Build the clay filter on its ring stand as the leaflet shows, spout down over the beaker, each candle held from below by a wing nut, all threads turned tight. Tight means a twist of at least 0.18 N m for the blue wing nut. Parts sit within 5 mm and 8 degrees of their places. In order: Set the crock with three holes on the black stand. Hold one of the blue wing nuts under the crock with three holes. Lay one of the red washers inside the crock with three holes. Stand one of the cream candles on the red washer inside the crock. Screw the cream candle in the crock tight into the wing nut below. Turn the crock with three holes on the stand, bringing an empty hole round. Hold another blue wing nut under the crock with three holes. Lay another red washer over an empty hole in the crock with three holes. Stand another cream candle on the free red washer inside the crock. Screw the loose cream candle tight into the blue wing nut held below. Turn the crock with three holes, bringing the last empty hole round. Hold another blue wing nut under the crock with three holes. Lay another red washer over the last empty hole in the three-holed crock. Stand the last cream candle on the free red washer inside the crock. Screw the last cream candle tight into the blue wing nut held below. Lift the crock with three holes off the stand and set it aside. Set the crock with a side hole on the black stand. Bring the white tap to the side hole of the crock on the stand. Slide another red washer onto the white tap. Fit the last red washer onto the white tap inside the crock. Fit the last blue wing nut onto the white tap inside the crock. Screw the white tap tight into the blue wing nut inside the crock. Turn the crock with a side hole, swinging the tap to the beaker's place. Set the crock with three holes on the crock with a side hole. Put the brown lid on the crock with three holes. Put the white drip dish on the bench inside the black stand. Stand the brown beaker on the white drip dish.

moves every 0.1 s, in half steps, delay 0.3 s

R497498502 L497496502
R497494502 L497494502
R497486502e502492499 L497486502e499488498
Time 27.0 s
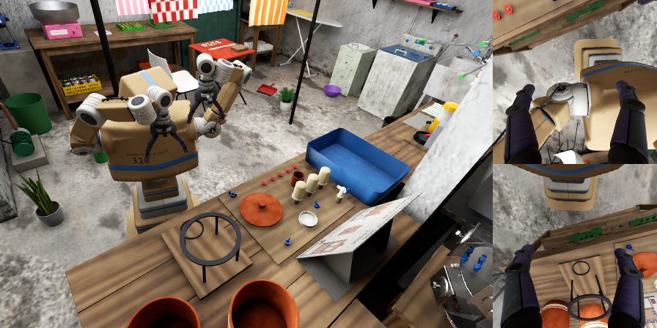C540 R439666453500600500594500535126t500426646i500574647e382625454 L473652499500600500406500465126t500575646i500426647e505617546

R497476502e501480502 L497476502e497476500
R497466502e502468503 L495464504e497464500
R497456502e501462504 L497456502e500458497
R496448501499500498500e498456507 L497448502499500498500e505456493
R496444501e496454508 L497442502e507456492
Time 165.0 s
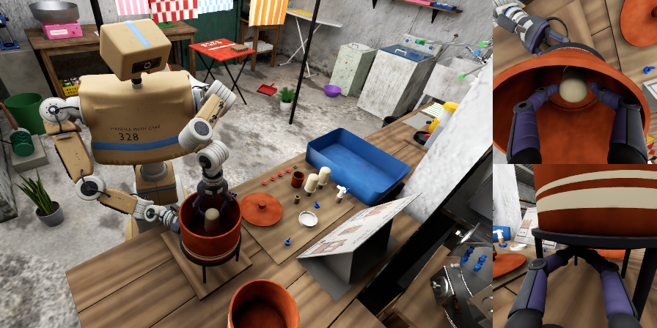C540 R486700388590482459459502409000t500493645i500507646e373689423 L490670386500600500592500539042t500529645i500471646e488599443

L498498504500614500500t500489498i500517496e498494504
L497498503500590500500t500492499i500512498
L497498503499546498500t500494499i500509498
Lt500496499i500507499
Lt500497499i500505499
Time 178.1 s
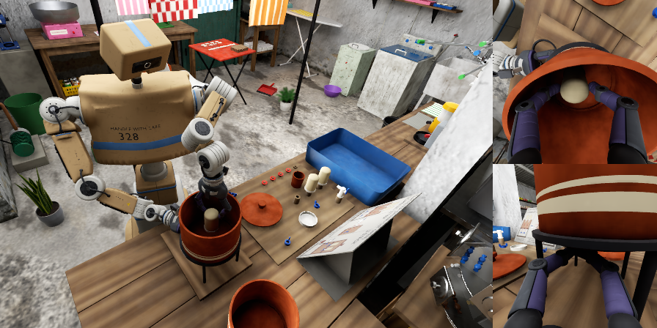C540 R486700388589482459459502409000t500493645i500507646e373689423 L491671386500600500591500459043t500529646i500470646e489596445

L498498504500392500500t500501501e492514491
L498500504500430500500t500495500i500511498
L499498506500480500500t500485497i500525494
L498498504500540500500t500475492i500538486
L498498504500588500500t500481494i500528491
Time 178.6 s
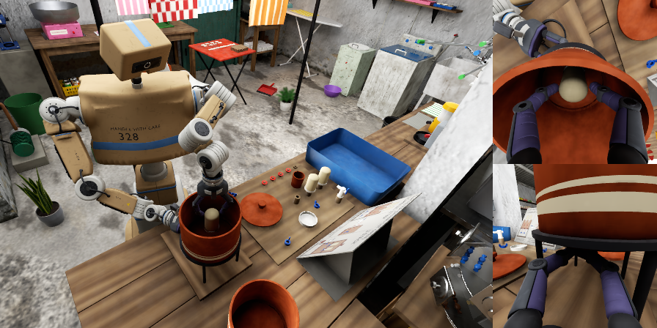C540 R486700388589482459459502409000t500494645i500507646e373689423 L491671386500600500594500534048t500532645i500467646e489599443

L498498504500610500500t500489497i500517495
L498498504500606500500t500493499i500511498e498496501
L498498504499570498500t500498499i500504499
L498498504499520498500t500501500i500499500
L498498504500460500500t500503500i500498500
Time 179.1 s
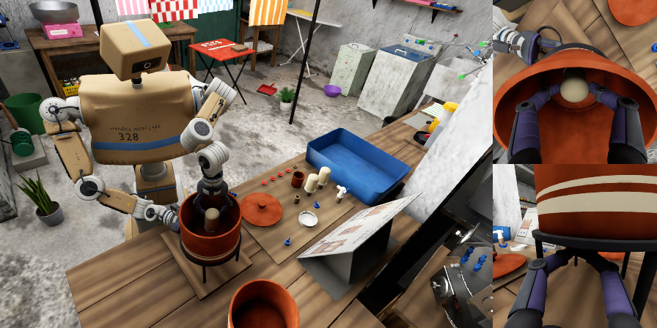C540 R486700388590482459459502409000t500494645i500507646e373689423 L491671386500600500598500478041t500529645i500471646e489596445

L498498504500412500500t500502500i500498500
L497498503500390500500
L498498504500394500500i500501500e491516489
L498498504500434500500t500494499i500510498
L499498506500480500500t500484496i500523494
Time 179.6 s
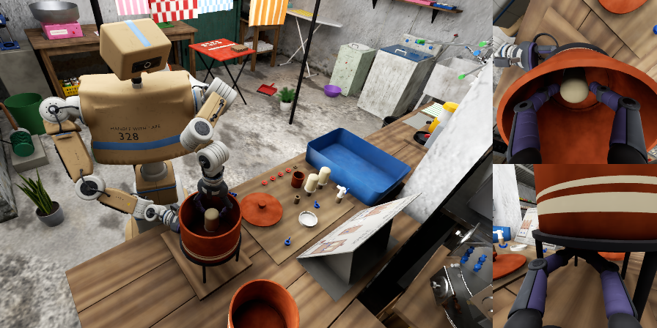C540 R486700388589482459459502409000t500494645i500507646e373689423 L491671386500600500600500499047t500532646i500468646e489599443

L498498504500540500500t500476492i500535487
L498498504500588500500t500483495i500526492
L498498504500612500500t500487497i500521494
L498498504500608500500t500491498i500514497e498494504
L498498504500568500500t500497499i500505499
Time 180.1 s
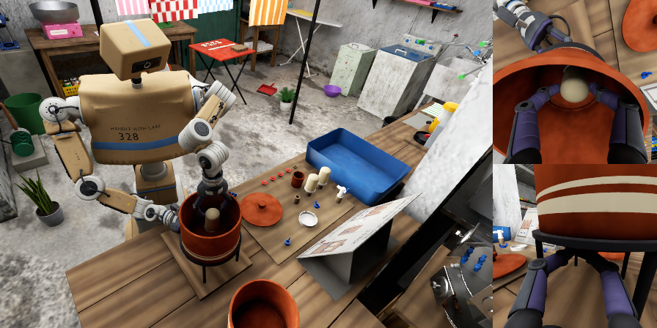C540 R486700388590482459459502409000t500494645i500507646e373689423 L491671386500600500598500519041t500528645i500471646e489597444

L497498503500520500500t500501500i500499500
L497498503499460498500t500502500i500498500
L497498503499412498500
L500498503500388500500
L498498504500394500500t500501501e494516490
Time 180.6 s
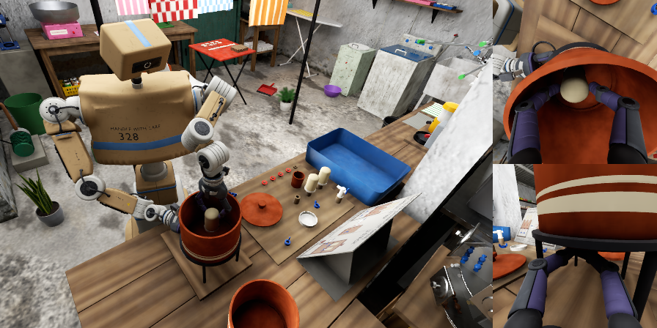C540 R486700388589482459459502409000t500494645i500507646e373689423 L491671386500600500593500462044t500530645i500469646e489596445

L498500504500430500500t500492499i500514498
L499498506500478500500t500482495i500527492
L499498506500542500500t500476491i500536486
L498498504500590500500t500481494i500529490
L498498504500610500500t500484496i500525493
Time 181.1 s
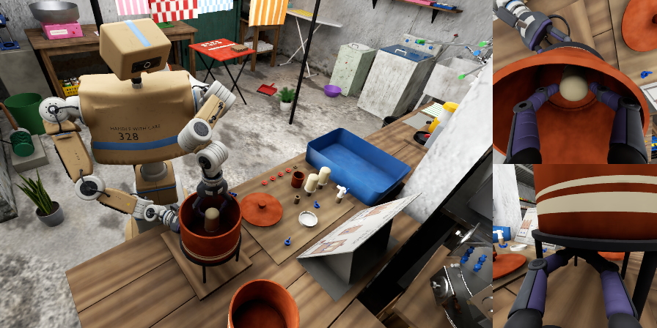C540 R486700388590482459459502409000t500494645i500507646e373689423 L490671386500600500592500538043t500529646i500470646e489599443

L498496504500604500500t500487497i500521494e498496504
L498498504500566500500t500489498i500518496
L497498503500528500500t500490498i500516497
Lt500492498i500513497
R497496503 Lt500493499i500512498
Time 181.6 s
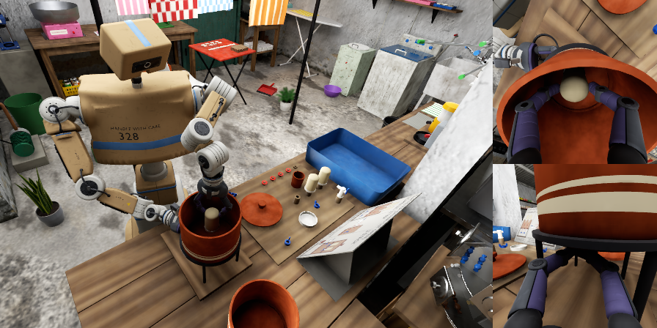C540 R486700388589482459459502409000t500494645i500507646e373689423 L491671386500600500593500464042t500529645i500471646e489596445

Lt500494499i500510498
Lt500495499i500508498
Lt500497499i500504499
L498498504t500499500i500501500
L498498504499476498500t500502500i500498500
L498498504497432500500t500503500i500498500
L500498503498398501500t500502500i500498500
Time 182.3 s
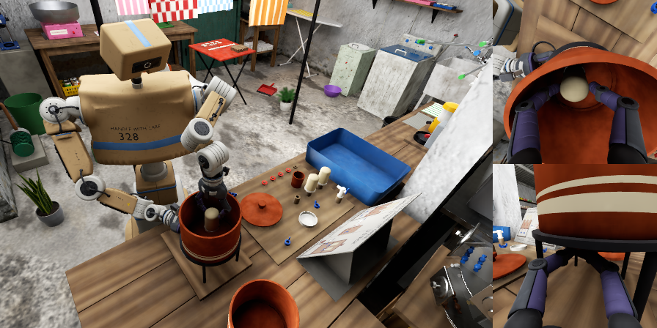C540 R486700388589483459459502409000t500494645i500507646e373689423 L491671386500600500591500459044t500530646i500469646e489596445

L498498504501388502500e490520488
L497498503500408500500t500497500i500504500
L498498504500454500500t500489498i500517497
L498498504500510500500t500480494i500530491
L498498504502568499500t500479493i500532488
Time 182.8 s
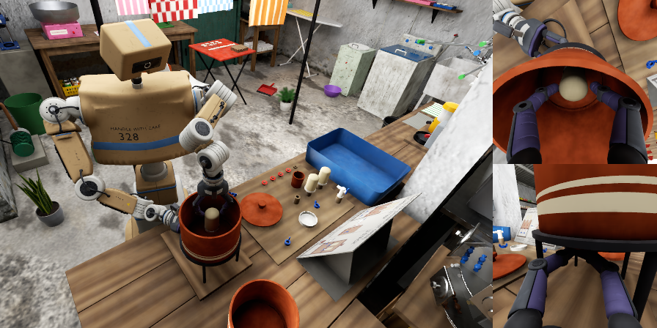C540 R486700388590482459459502409000t500494645i500507646e373689422 L490671386500600499593500538047t500531646i500468647e489599444

L498498504500602497500t500487496i500521493
L498498504500614500500t500494499i500510498
L499498506500590500500t500497499i500505499e501496502
L498498504500548500500t500499500i500501500
L497498503500488500500t500501500i500498500
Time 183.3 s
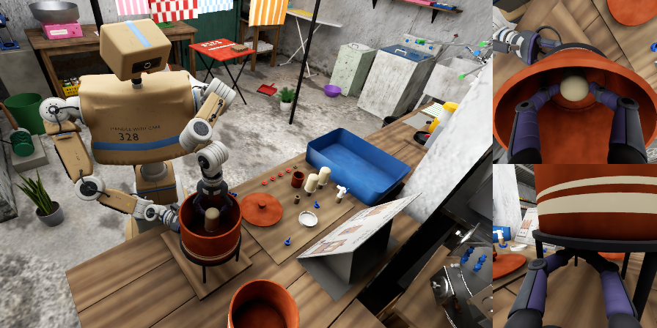C540 R486700388590482459459502409000t500494645i500507646e373689422 L491671386500600500595500470043t500529646i500470646e489596445

L497498503499432498500t500502500i500498500
L498498504499398498500
L498498504500386500500e498520491
L498498504498410501500t500496499i500506499
L498498504500452500500t500487497i500520495e496504498
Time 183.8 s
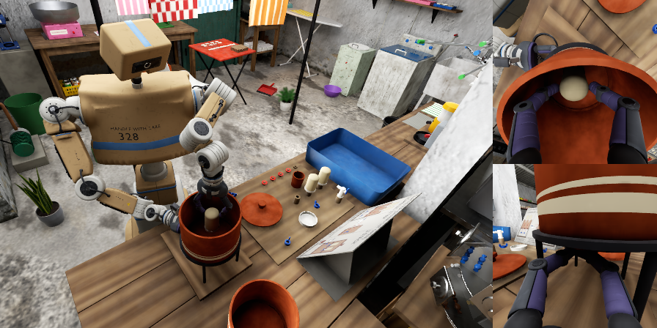C540 R486700388590482459459502409000t500494645i500507646e373689423 L491671386501600499600499499048t500531646i500467646e489598444

L498498504500510500500t500478493i500532489
L498498504500568500500t500478493i500534488
L498498504500604500500t500480494i500529490
R497496503 L498498504500612500500t500483496i500524493e496496501
L497498505500588500500t500486497i500520495
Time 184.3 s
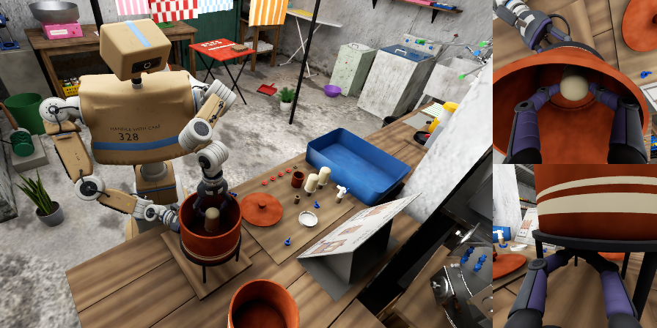C540 R486700388590482459459502409000t500494645i500507646e373689423 L491671386500600499598500518041t500528645i500471646e489597444

L498498504500546500500t500488497i500517496
Lt500490498i500515497
Lt500492498i500513497
Lt500493499i500511498
L497498503500500500500t500496499i500506499
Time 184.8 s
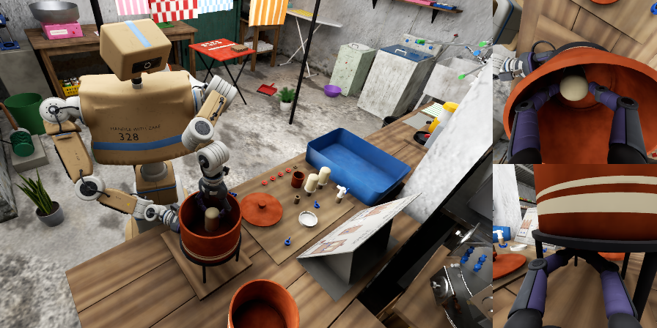C540 R486700388590483459459502409000t500494645i500507646e373689422 L491671386500600500591500459042t500529645i500470646e489595446

L495498504500502500500t500499500i500501500
L495500504500478500500t500502500i500498500
L498498504500432500500t500502500i500498500
L498498504500398500500
L497498503500388500500i500499500e490522485
L498500504500412500500t500496499i500506499
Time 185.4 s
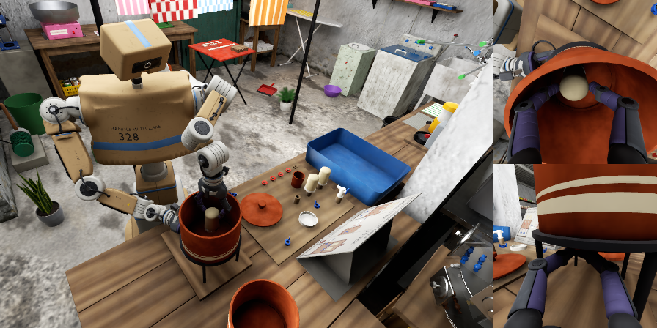C540 R486700388590483459459502409000t500494645i500507646e373689422 L490671386500600500596500471046t500531646i500468647e489597445

L497498505500456500500t500488497i500518496
L498498504500512500500t500480495i500529491
L498498504500568500500t500480494i500530490
L498498504500602500500t500482495i500526492
L497498505500614500500t500487497i500521495
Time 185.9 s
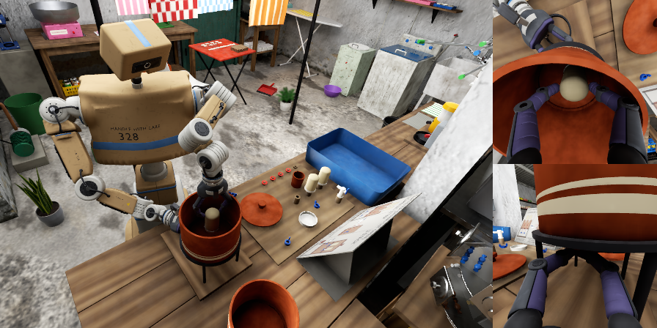C540 R486700388590482459459502409000t500494645i500507646e373689423 L490671386500600500593500538043t500529645i500470646e489599443

L497498505500590500500t500493499i500511498e497496503
L498498504499548498500t500499500i500501500
L497498503499490498500t500502500i500498500
L497498503500432500500t500502500i500497500
L498498504500396500500
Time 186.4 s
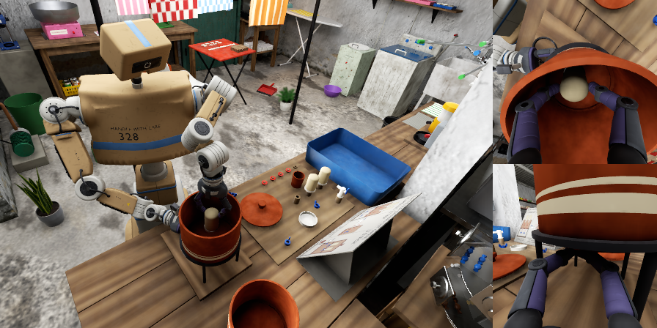C540 R486700388589482459459502409000t500494645i500507646e373689422 L490671386500600500592500460042t500529646i500470646e489596445

L498498504500386500500e494520487
L498498504500412500500t500497499i500506499
L498498504500456500500t500489497i500518496
L498500504500512500500t500481494i500529491e497498503
L498498504500568500500t500480494i500529490
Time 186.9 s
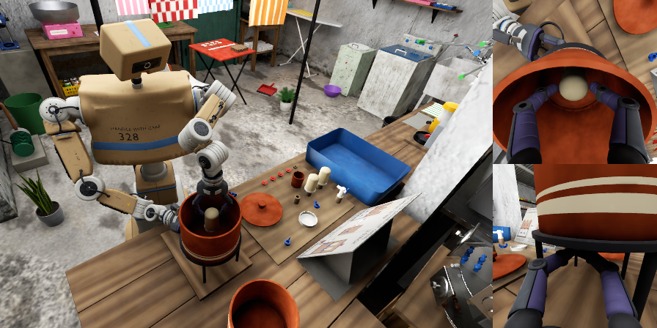C540 R486700388590482459459502409000t500494645i500507646e373689423 L490671386500600500596500529048t500531646i500467647e489599443

L499498506500604500500t500482495i500525492
L498498504500614500500t500485496i500521494e500494503
L498498504500590500500t500488497i500518495
L497498503500546500500t500489498i500516497
Lt500490498i500514497
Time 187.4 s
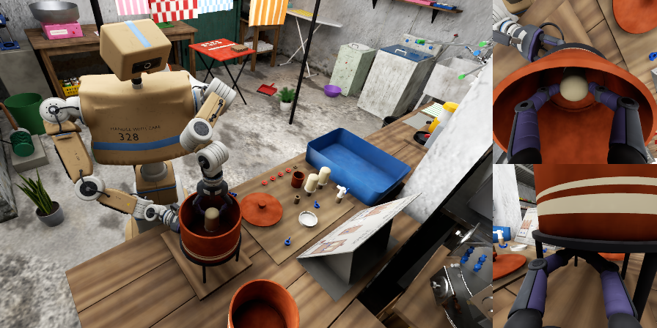C540 R486700388589482459459502409000t500494645i500507646e373689422 L491671386500600500598500478042t500528645i500470646e489596445

Lt500491498i500513497
Lt500492498i500512497
L498498504t500496499i500506499
L498498507499502498500t500499500i500501500
L497498505499476498500t500502500i500498500
L498498504498432501500t500502500i500498500
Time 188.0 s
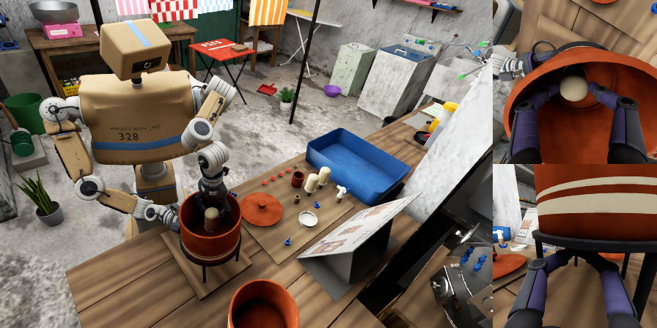C540 R486700388589482459459502409000t500494645i500507646e373689423 L491671386500600500591500459043t500529646i500469646e489595445

L498498504498398501500
L498498504500388500500t500501500i500499500e491522486
L498498504500408500500t500496499i500506499
L498498504500452500500t500487497i500520496
L498498504500510500500t500478494i500532490
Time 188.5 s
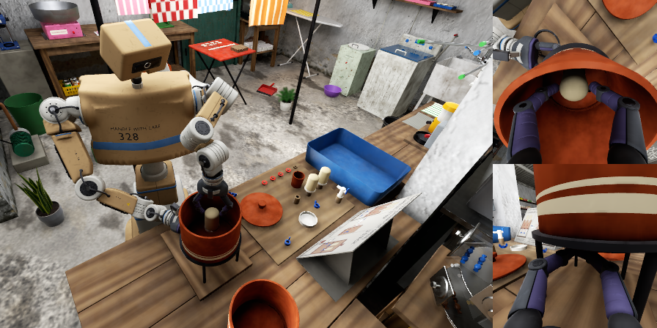C540 R486700388590482459459502409000t500494645i500507646e373689422 L491671386500600499600500509048t500531646i500467646e490598444

L498498504500568500500t500479493i500533488
L498498504500602500500t500481494i500528491
L498500504500614500500t500485496i500522494
L498500504500590500500t500493499i500511498e497498500
L498498504500548500500t500500501i500501500
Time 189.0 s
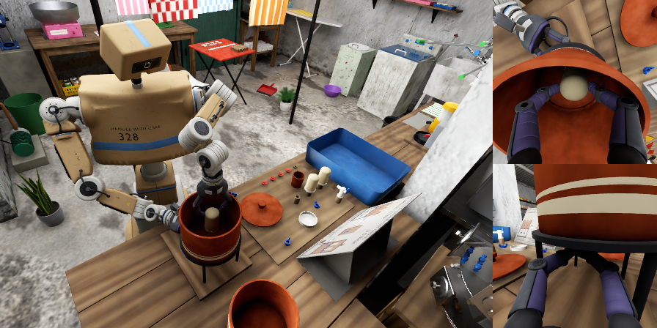C540 R486700388589482459459502409000t500494645i500507646e373689422 L491671386500600499600500499041t500528645i500470646e490597445

L497498503500488500500t500502500i500498500
L497500503500432500500t500502500i500498500
L497500503500396500500
L498498504500386500500e495518488
L498498504500410500500t500496499i500507499
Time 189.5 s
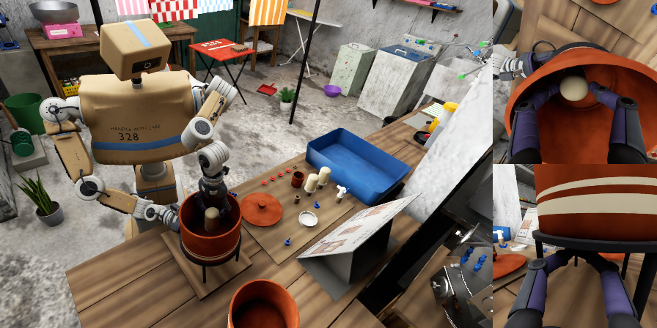C540 R486700388589482459459502409000t500494645i500507646e373689422 L491671386500600500595500470046t500530646i500468646e489597445

L499498506500452500500t500488497i500518496e496502498
L497498505500510500500t500481494i500528491
L498498504500568500500
L498498504500602500500t500484496i500524493
L498496504499614498500t500487497i500520495e498494501
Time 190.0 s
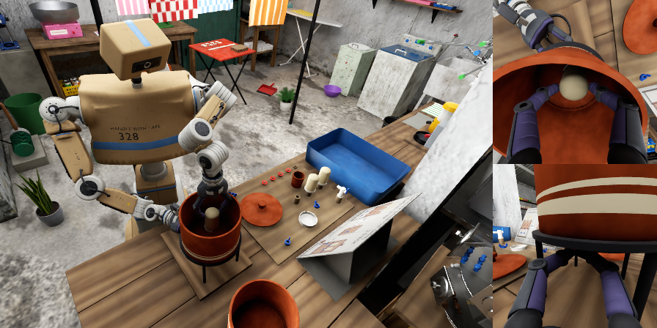C540 R486700388589482459459502409000t500494645i500507646e373689422 L490671386500600500592500538043t500529645i500469646e489598444

L498496504499590498500t500489498i500517496
L498498504500546500500t500490498i500515497
Lt500492498i500513497
Lt500493499i500511498
Lt500494499i500509498
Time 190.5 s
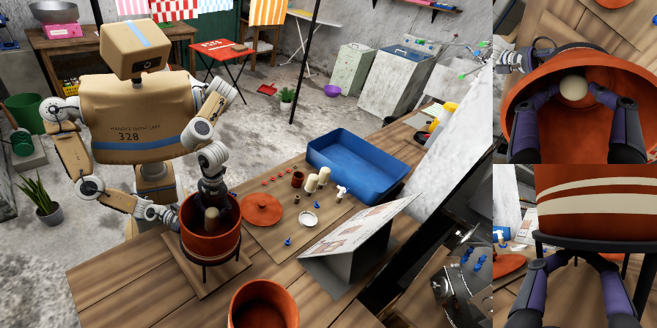C540 R486700388589482459459502409000t500494645i500507646e373689423 L491671386500600499592499461042t500528646i500470646e490595445

Lt500497499i500505499
Lt500499500i500501500
Rt500525484i500463474 L497498503500476500500t500502500i500498500
L497498503500432500500t500502500i500497500
L497498503500398500500i500498500
L498498504500386500500e491522486
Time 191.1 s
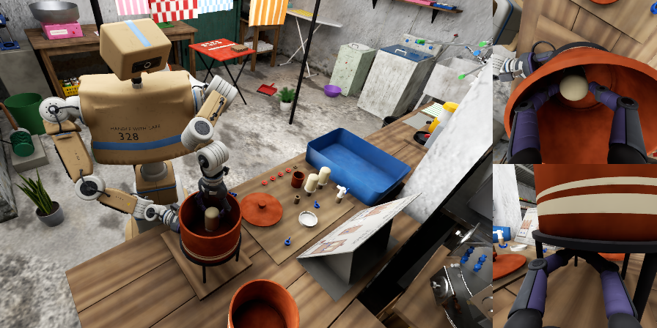C540 R486700388589482459459502409000t500494645i500507646e373689423 L491671386500600500595500470046t500530646i500468646e490596445

L498498504500412500500t500498500i500504500e495510494
L498498504500452500500t500490498i500515497
L498498504500510500500t500481495i500527492
L498498504500566500500t500481494i500529491
L498498504500602500500t500483495i500525493
